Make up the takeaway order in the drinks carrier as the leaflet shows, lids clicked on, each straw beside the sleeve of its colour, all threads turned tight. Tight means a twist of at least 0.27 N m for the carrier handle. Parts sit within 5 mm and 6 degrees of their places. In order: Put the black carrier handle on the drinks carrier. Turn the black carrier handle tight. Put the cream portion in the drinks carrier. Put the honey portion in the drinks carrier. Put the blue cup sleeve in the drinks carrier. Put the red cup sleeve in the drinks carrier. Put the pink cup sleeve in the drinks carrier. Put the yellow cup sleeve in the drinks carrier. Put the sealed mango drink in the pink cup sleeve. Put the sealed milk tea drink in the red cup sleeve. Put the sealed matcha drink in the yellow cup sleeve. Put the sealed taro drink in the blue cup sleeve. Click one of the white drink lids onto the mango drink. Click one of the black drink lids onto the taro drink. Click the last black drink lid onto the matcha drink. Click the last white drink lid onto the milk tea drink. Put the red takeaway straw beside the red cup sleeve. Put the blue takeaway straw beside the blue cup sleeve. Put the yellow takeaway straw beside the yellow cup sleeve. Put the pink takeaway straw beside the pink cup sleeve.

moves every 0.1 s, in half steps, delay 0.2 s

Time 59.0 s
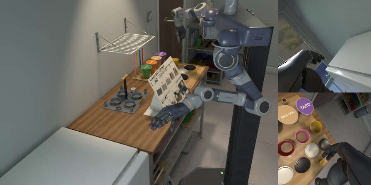C529 R576680784502588452527546585056t515511624i524582626m506582625r490540566l478539560e604606718 L520680500455587478578550537096t515512623i521394624m504394625r487393622l472396602e636677532

R539542491513530497500e539510497
R539544491515528497500
R539546491517528496500
R539548491515528494500
R537552490515528494500
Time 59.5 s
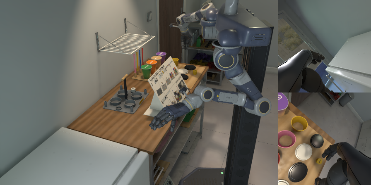C529 R587692783493593464552534578056t515511624i524582626m506582625r490540566l478539560e615607717 L520680500455587478578550537096t515512623i521394624m504394625r487393622l472396602e636677532

R539554488518528494500
R536556488518528494500
R536556488516530493500e507534501
R535558490516530490500e504546498
R533562489516530490500e498550499
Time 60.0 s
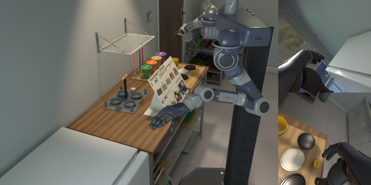C529 R597708781491598481573519565056t515511624i524582626m506582625r490540566l478539560e619611716 L520679500455587479578550537096t515512623i521394624m504394625r487393622l472396602e636677532

R530564489516530490500e494560498
R529564490515530489500e485564496
R524562494513530490500e477568494
R517556496509528492500e468568491
R509540495504520495500e472552492
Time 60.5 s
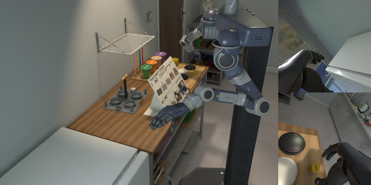C529 R606726779497600497590504543056t515511624i524582626m506582625r490540566l478539560e618626716 L520679500455587479578550537096t515512623i521394624m504394625r487393622l472396602e636677532

R504516495
R503502497
hold
hold
hold
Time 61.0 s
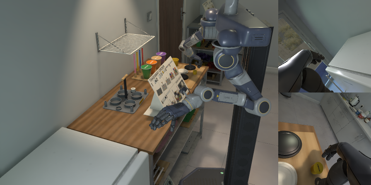C529 R608733779500600500595500532056t515511624i524582626m506582625r490540566l478539560e614637714 L520680500455587479578550537096t515512623i521394624m504394625r487393622l472396602e636677532

R503520497
R504540498500502500500
R503540497
R501528498
R501512498
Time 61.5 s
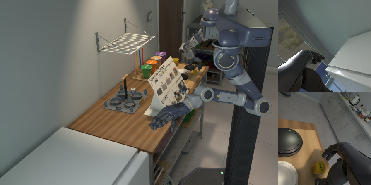C529 R608739779500600500595500531056t515511624i524582626m506582625r490540566l478539560e611641713 L520680500455587479578550537096t515512623i521394624m504394625r487393622l472396602e636677532

hold
R501498498
hold
hold
Rt500505500i500496500m500496500
Rt500512500i500488500m500488500
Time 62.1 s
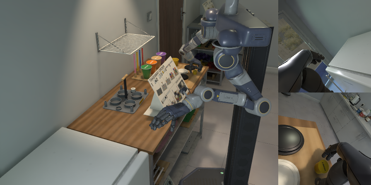C529 R608742779500600500595500531056t515511624i524582626m506582625r490540566l478539560e608644712 L520680500455587479578550537096t515512623i521394624m504394625r487393622l472396602e636677532

Rt500512500i500488500
Rt500511500i500487500m500488500
Rt500509500i500494500m500496500
Rt500499500m500495500
Rt500502499i499497499m500499499
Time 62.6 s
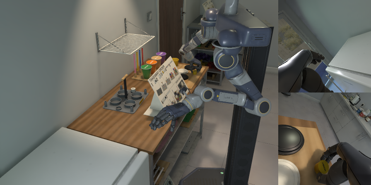C529 R608742779500600500595500531031t515523625i524569626m506569625r490540566l478539560e608644712 L520680500455587479578550537096t515512623i521394624m504394625r487393622l472396602e636677532

Rt501507498i499495498m500497499r500500498l501501498
Rt501513497i499494498m500497498r500500497
Rm500497499l501500497
R500494497500498500500i500493499m500495499r500500497l501500497
R495474496500492500500r500500497
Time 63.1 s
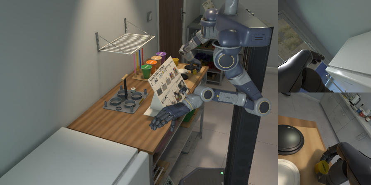C529 R608742779500600500595500531029t515524624i524567625m506568625r490540564l479540558e608644712 L520680500455587478578550537096t515512623i521394624m504394625r487393622l472396602e636677532

R485452493500488500500r500500497l500500498
R454446483500486500500r500500497l500500498e518446515
R424454473500486500500e493454515
R409466468500490500500r500501497l500501498e471472512
R403478466500494500500e460486508
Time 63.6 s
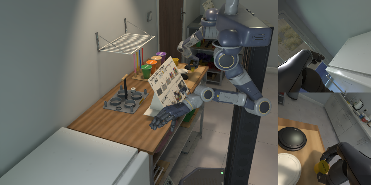C529 R601733776500600500592500540029t515524624i525567626m506568625r490540560l479539554e614636715 L520679500455586478578550537096t515512623i521394624m504394625r487393622l472396602e636677532

R402484462500494500500e454494505
R404486459499492502500r500501498l500501498e452494504
R408484457499490502500e451492503
R409482453500486500500
R412480450500482500500t502511498i498493498r499502499
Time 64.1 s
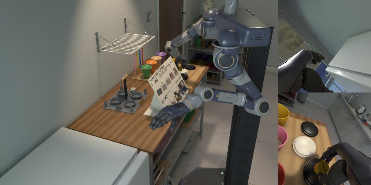C529 R574727766500600500588500547029t515524624i525567626m506568625r490541557l478541552e603631717 L520680500455587478578550537096t515512623i521394624m504394625r487393622l472396602e636677532

R414478446500478500500
R417476443500474500500e460480498
R418474439499472502500e460478498
R422474434499468502500e466480497
R426478430500466500500e463484495
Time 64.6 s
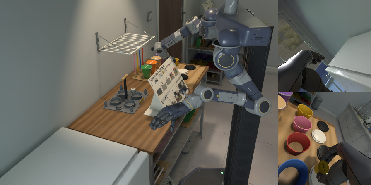C529 R549722752501600500577499564029t516523624i524567626m506567625r490543556l478541551e591627717 L520679500455587478578550537096t515512623i521394624m504394625r487393622l472396602e636676532

R430480428500466500500e460486492
R432482425500466500500e457488490
R433486421500466500500e456492487
R436490418499466502500e453496484
R437496416499466502500e453500481
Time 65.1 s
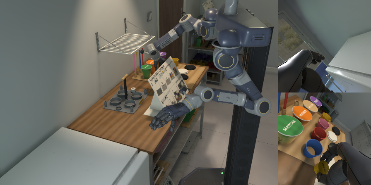C529 R528716732501600500552499585029t516523624i523567626m506567625r490543556l478541551e580623715 L520680500455587478578550537096t515512623i521394624m504394625r487393622l472396602e636677532

R440498416500468500500e447502476
R443502413500468500500
R443506413500468500500
R444508411499470502500e446512465
R444510414499470502500t500512497i500494498e444508461
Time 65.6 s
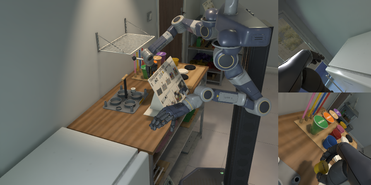C529 R511716708501600500522500598029t516523624i523567626m506567625r490543556l478541551e566623709 L520680500455587479578550537096t515512623i521394624m504394625r487393622l472396602e636677532

R444512414500470500500
R446514412500468500500
R444514414499468502500e453518450
R444516417499466502500e454512449
R445518420502464501500e457514446
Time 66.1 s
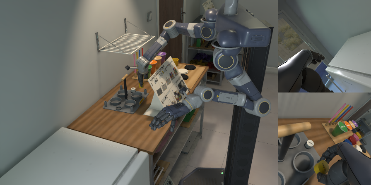C529 R495720684501600500492500600029t515524624i524567625m506567625r490543556l478541551e551627697 L520680500455587479578550537096t515512623i521394624m504394625r487393622l472396602e636677532

R445518422502464501500e461518444
R445516428499464502500e469514450
R448516438499464502500e475512455
R450516450499464502500e481512463
R453514460499464502500e488510471
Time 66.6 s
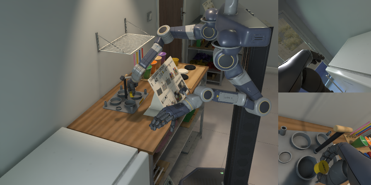C529 R479725663500600500459500591028t515524624i524567625m506567625r490543556l478541551e540631682 L520680500455587479578550537096t515512623i521394624m504394625r487393622l472396602e636677532

R458512470500464500500e491510477
R460512479500464500500e494508482
R462512486499464502500e496508489
R464512493499464502500e500508494
R467512499500464503500
